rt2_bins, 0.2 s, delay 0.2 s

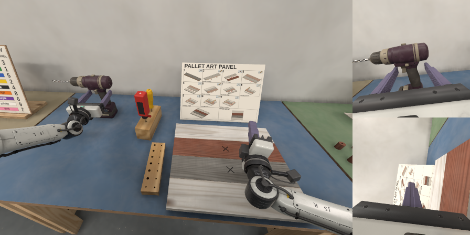R 550 -293 147, 95 -32 0, 0 0 -100, 0. L 781 386 153, 100 -1 1, -1 -100 0, 92. Base. Head 0 40. Camera 155 0 517, 77 0 -64, 0 -100 0

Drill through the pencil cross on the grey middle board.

0 128 128 128 128 128 128 255 135 128 128 128 128 128 72 128 128 128 128 128
